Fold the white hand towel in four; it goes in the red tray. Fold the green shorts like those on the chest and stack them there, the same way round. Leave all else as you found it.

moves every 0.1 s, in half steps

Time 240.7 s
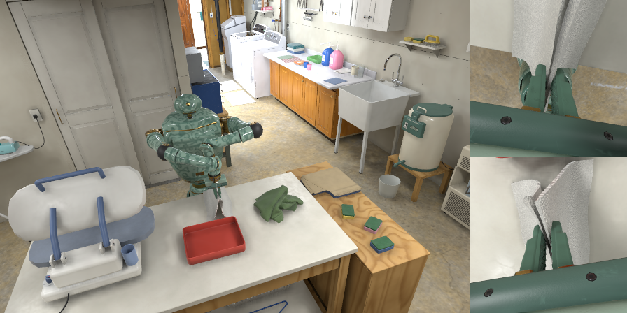C531 R453755578503600501403504475009e385696608 L441757627501600500403501476009e510689642

R512458498501500494500 L510458497
R517460496503500492500 L514460498502500498500
R523464497503500490500 L522464499503500496500
R529468498504500488500 L527468498501500494500
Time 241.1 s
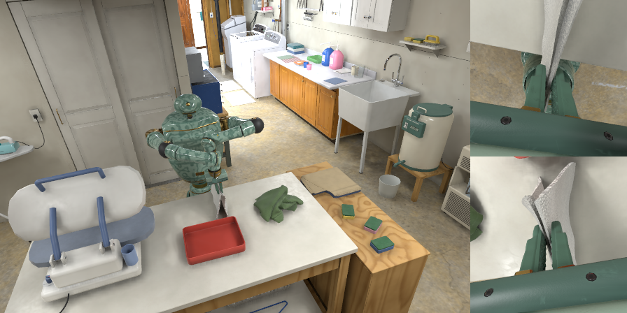C531 R456747578508600503403509475009e387693609 L444749627502600501403502476009e512683646

R533472497502500486500 L533472499501500494500
R535476497502500484500 L535476499503500494500
R531482498502502486500 L530482500
R522488499501500490500 L520488501501500496500
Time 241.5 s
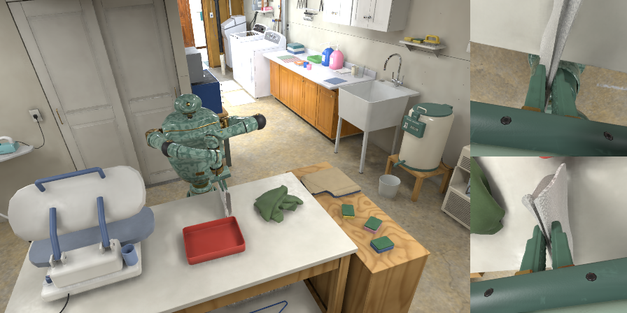C531 R463742577519598505405519476009e391693611 L451744626505600501403505476009e516680650

R512494500 L510494501501500496500
R502496498500500498500
hold
R500500500
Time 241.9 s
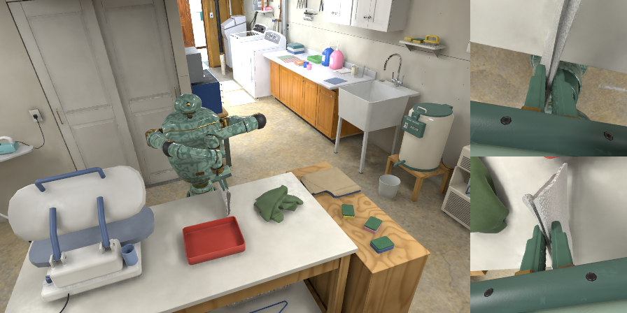C531 R464741577520598505405520476009e392693612 L452744626506600502403507476009e516679651

hold
hold
hold
hold
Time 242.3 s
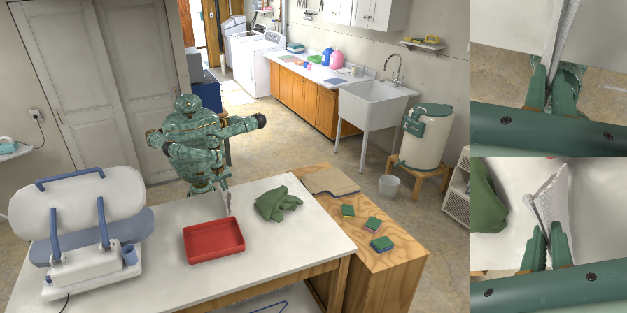C531 R464742577520598505405520476009e392693612 L452744626506600502403507476009e516679651

hold
hold
hold
hold
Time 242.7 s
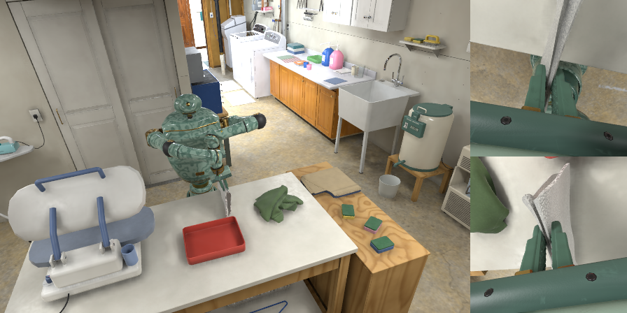C531 R464742577520598505405520476009e392693612 L452744626506600502403507476009e516679651

hold
hold
hold
hold
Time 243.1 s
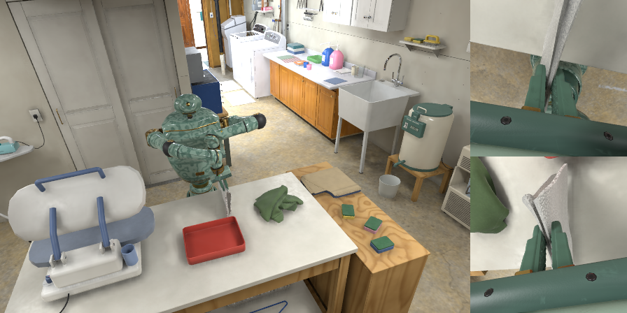C531 R464742577520598505405520476009e392693612 L452744626506600502403507476009e516679651

hold
hold
hold
hold
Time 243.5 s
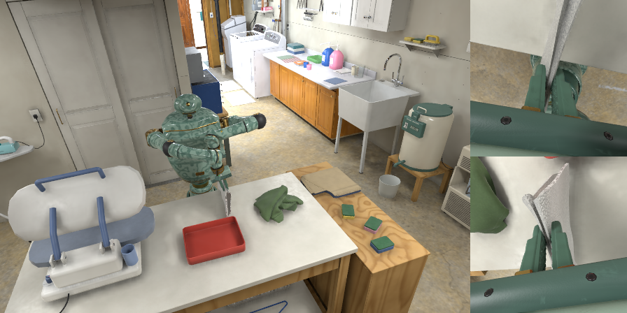C531 R464742577520598505405520476009e392693612 L452744626506600502403507476009e516679651

R496504499500500498500 L496506499
R490512499 L490514499500500498500
R480522497501500496500 L480522495501500496500
R474526496501500494500 L473526494501500494500
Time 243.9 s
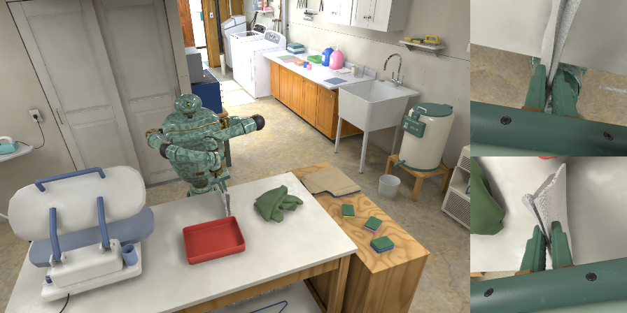C531 R462745576521598505405522476009e388694609 L449747625508600502403508476009e513680648

R469526494501500494500 L469528494
R467524493501500494500 L467524493501500496500e466514471
R467522493 L467522493501500496500e462516470
R465522493501500496500 L465522493501500496500
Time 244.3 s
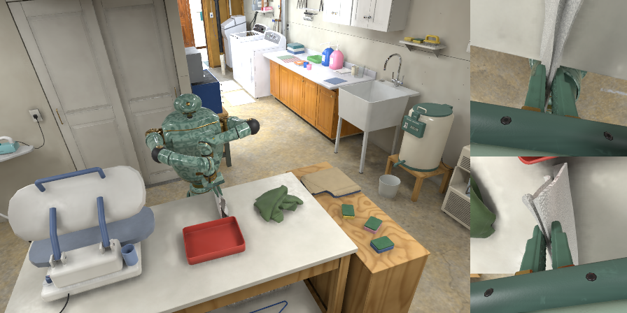C531 R455751575524597506406525477009e378697604 L442753623511599503404511476009e506683642

R463524493 L467524491501500496500
R465522493503500496500 L467524491501500496500
R467524493 L467524493501500496500
R469526494 L467524493501500496500
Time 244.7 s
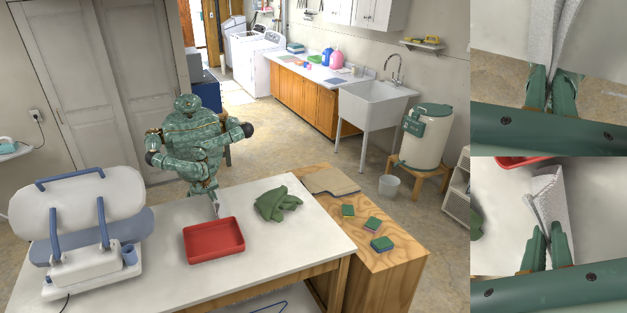C531 R447756573526596507406527477009e369700601 L435758622514599504404514476009e497685637

R469526494500500498500 L469524492501500494500
R469524494501498496500 L469524492501500494500
R467526493 L469526494501500496500
R467526493500500498500 L469528494501500496500
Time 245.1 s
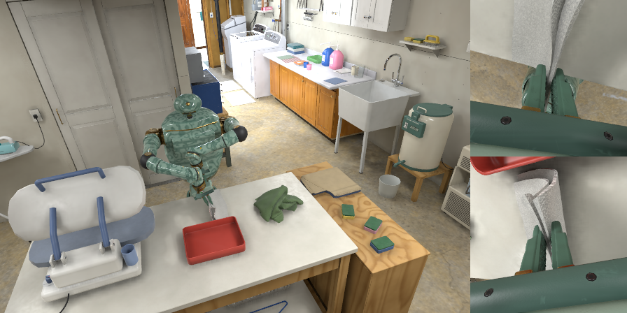C531 R440762571527596507407528476009e362703600 L428764620517598505405518476009e488688633

R469526494500500498500 L471526494501500494500
R469526494 L469526494501500494500
R469526494500500498500 L469526494501500496500
R469526494501500496500 L469526492501500496500
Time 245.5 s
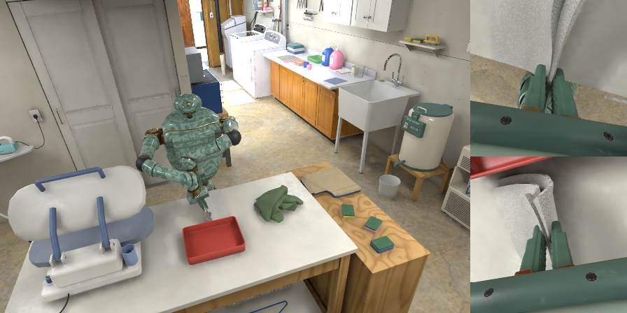C531 R434768569529596507407529476009e355707599 L421770618521598506405521476009e478692630

R471526494 L471526492501500496500e461524492
R469526494 L469528494501500496500e461530492
R469528494502500498500 L469528494501500496500
R469528494503500496500 L471528494501500496500
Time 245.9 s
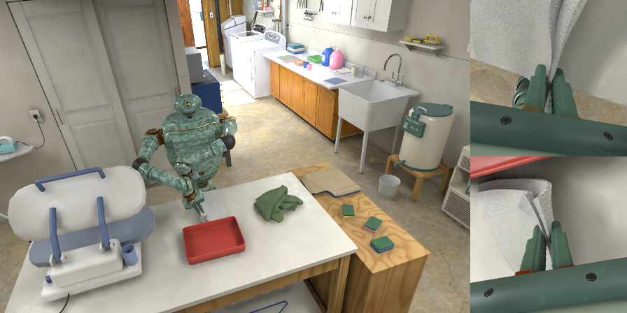C531 R427774568530595508408531477009e349710599 L415776617524597507406525476009e470698629

R469526494501500496500 L469526492501500496500
R470528496501500496500 L469526494501500494500
R471528494 L471528494
R471526494501500496500 L471528494499500496500
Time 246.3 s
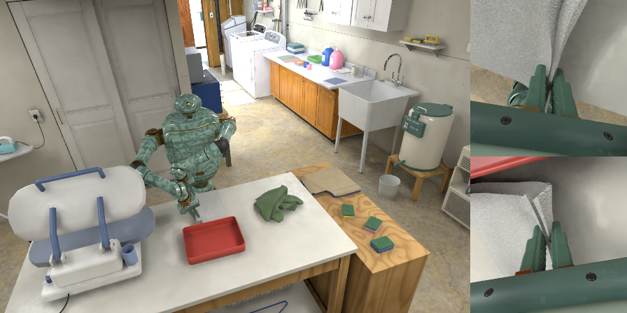C531 R421780566532594508409533477009e344714600 L408782615527596507407528476009e460703629

R476522497 L477522495
R482516497 L482516497500502498500
R492508499
L498502500
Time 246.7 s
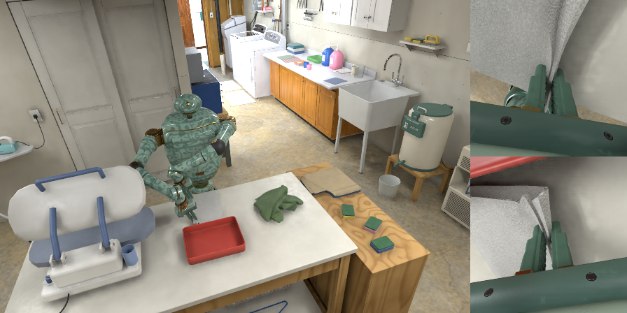C531 R418783565533594508409534477009e340716600 L405785614528596507407529477009e455706629

hold
hold
R498492500500500500540 L498492502500500500540
R496484499500500500540 L498484500500500498540
R496476499500500500540 L498474500500500498540
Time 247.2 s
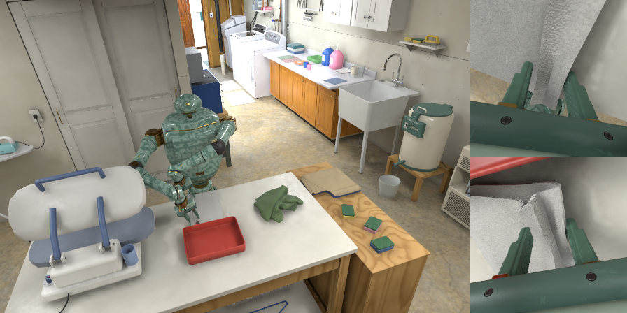C531 R417782565533594508409534477049e340716600 L405784614528596507407529477049e454705630

R496468499500500500531 L500468502500500500531
R498464500 L504466503
R498464502500502500500 L506466503
R498466502500504502500 L508466503500500502500
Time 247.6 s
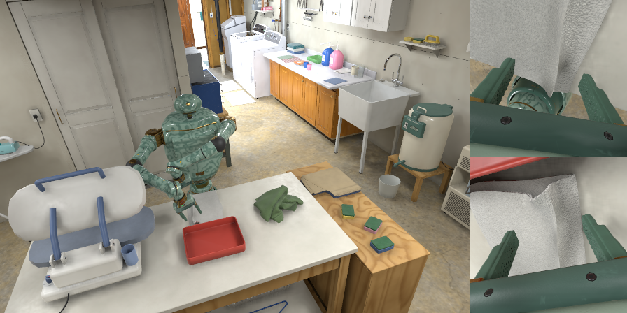C531 R417776565533594508409534477080e339712600 L405778614528596507407529477080e456700630

R500468500499506506500 L510468503497502506500
R502470500499510508500 L514470504497504508500
R502470500499512510500 L518472503499506510500
R500474500498514512500 L520474503498508512500
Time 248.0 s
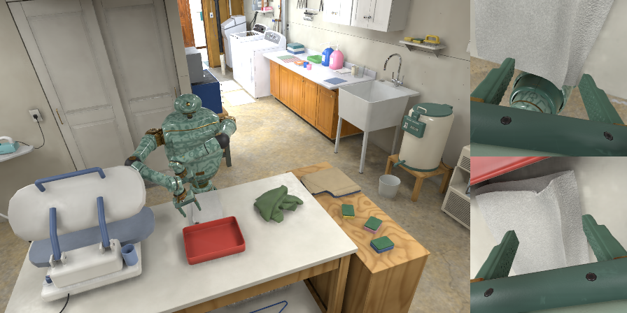C531 R417768565529596505406529483080e340707600 L408771614523597505405524479080e463695629

R500476500498516512500 L518476505498508514500
R500480500499514510500 L516482502498506512500
R500486502499510508500 L512486502499504508500
R500492500 L508492501499502504500
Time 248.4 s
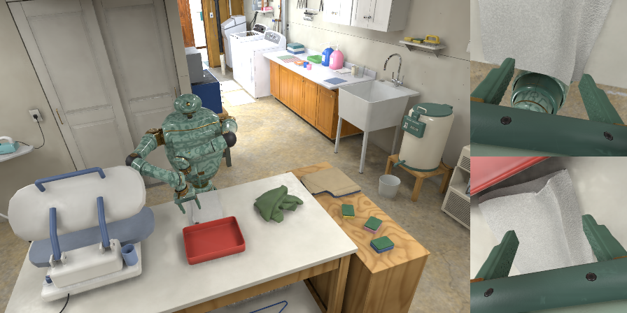C531 R417764565522598502403522493080e342703600 L411767615515599502403515483080e472694629

R500498502500502502500
L500500502
hold
R500498500502500500528 L500498502500502500528
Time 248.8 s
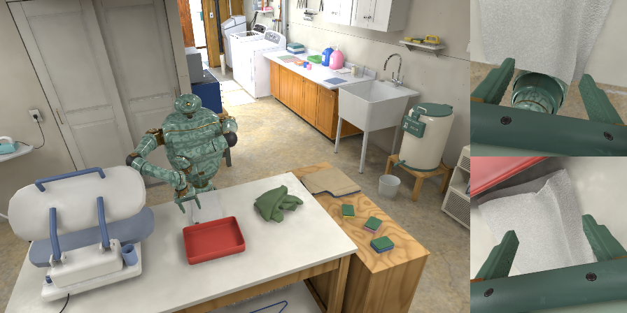C531 R417764565521598501402521493080e342702600 L412766615514599502402514484080e473694629

R496496501504506503500 L508496501498508502500
R493492503505514507500 L518494501497514504500e530512500
R491488507507524509500 L528490502497524506500e546516503
R489484508508530511500 L536488501497532508500e558512506
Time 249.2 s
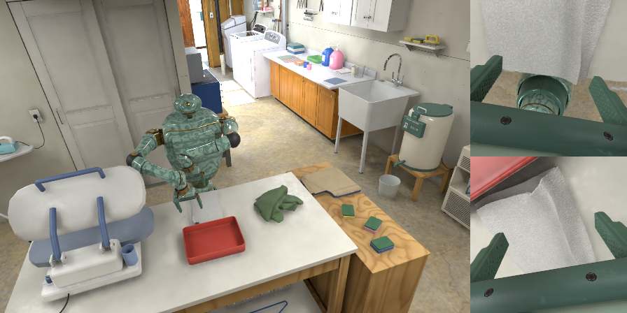C531 R415763565518598503402518501108e343701600 L414765615512599500401512491108e479696630

R488484512510532512500 L538486501497534510500
R488486516512534512500 L538486501499534510500
R487484518510534512500 L538486501499536508500
R489484521510534512500 L534488501497536508500
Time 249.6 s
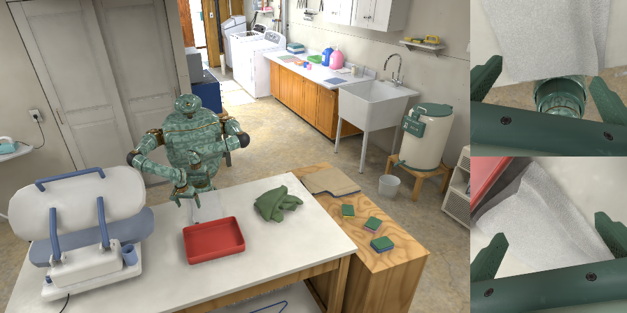C531 R413760568511599508405508529108e344698600 L423762615504600495402505520108e492698632

R489486523509534509500 L531486498497536506500
R491486523507534507500 L531488498497536506500
R490486525505534505500 L527488498497536506500
R492486527504534503500 L525488497497536506500
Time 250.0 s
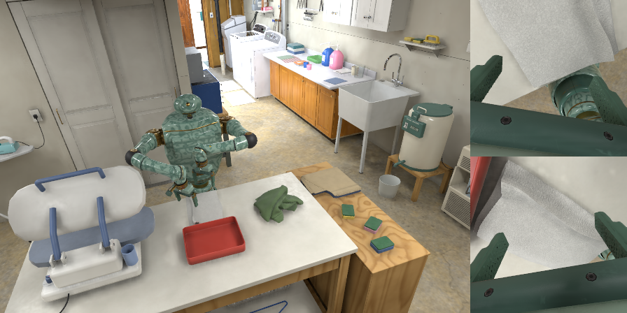C531 R411757573508599511415501553108e342696600 L430760614497600492411501545108e502702636

R494488529502534502500 L523488495497536506500
R495488532502534502500 L521488495497538504500
R497488536502532500500 L519490495499538504500
R496488540502532500500 L517490494499536504500
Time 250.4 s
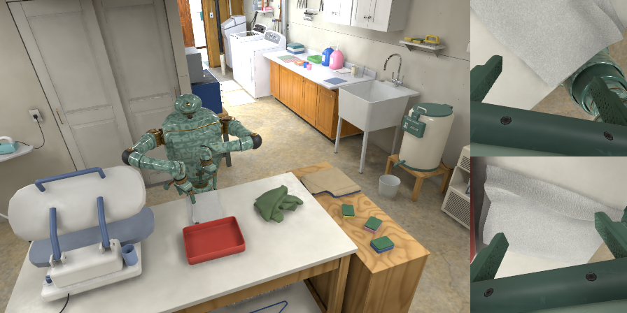C531 R410755579509599510429499570108e337696601 L434757613492599492425499566108e508706639

R496490542502534500500 L515490496497536504500e518524513
R498490544502534500500e475510505 L515490496497536504500
R499490548502532498500 L515492496497536504500
R499492550500532498500 L513494494498536502500
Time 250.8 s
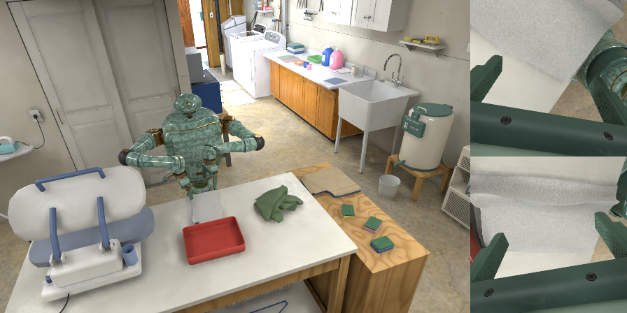C531 R409753588511599509449498586108e332697602 L438756612487599494445498584108e512710642

R499492550500532498500 L511492492496536501500
R501492553501530496500 L507492493496536501500
R502494545501526496500 L505494495498530502500
R501496533500518498500 L503496496498520502500
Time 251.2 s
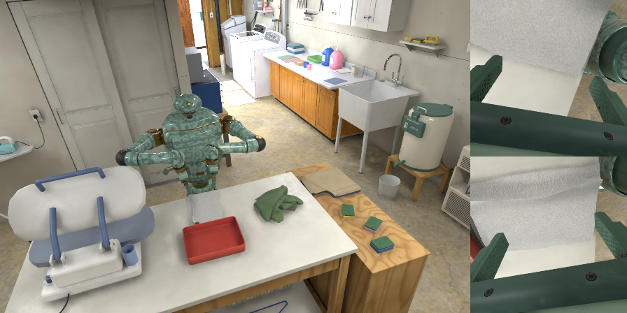C531 R409752600516599505471499596108e328698603 L440754610484599495471500596108e513713643

R500498516500510498500 L502498498500510500500
hold
hold
R500498500
